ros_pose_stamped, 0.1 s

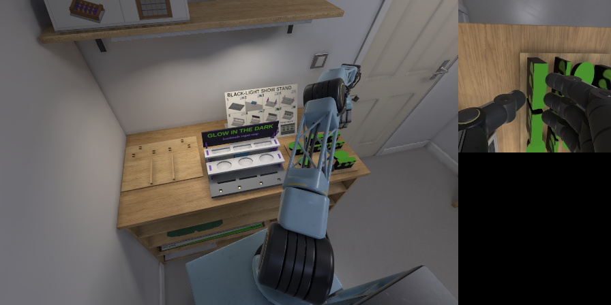R 585 -703 986, -25 6 -97, -94 21 25, 25, tips 0 -25 175, 30 23 178, 0 23 178, -30 22 178. Base. Camera 11 172 1779, 59 -25 -77, -38 -92 0
pose: {position: {x: 0.5854, y: -0.7032, z: 0.9864}, orientation: {x: 0.622, y: -0.773, z: -0.103, w: 0.076}}
gripper: {position: 0.0250}
thumb: {thumb_x: 0.0000, thumb_y: -0.0252, thumb_z: 0.1754}
index: {index_x: 0.0303, index_y: 0.0232, index_z: 0.1779}
middle: {middle_x: 0.0000, middle_y: 0.0232, middle_z: 0.1779}
ring: {ring_x: -0.0303, ring_y: 0.0225, ring_z: 0.1776}
base: {forward: 0.0000, left: 0.0000, turn_left: 0.000}

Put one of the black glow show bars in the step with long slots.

pose: {position: {x: 0.5858, y: -0.7031, z: 0.9822}, orientation: {x: 0.622, y: -0.773, z: -0.099, w: 0.077}}
thumb: {thumb_x: 0.0000, thumb_y: -0.0252, thumb_z: 0.1752}
index: {index_x: 0.0303, index_y: 0.0233, index_z: 0.1778}
middle: {middle_x: 0.0000, middle_y: 0.0236, middle_z: 0.1779}
ring: {ring_x: -0.0303, ring_y: 0.0226, ring_z: 0.1776}
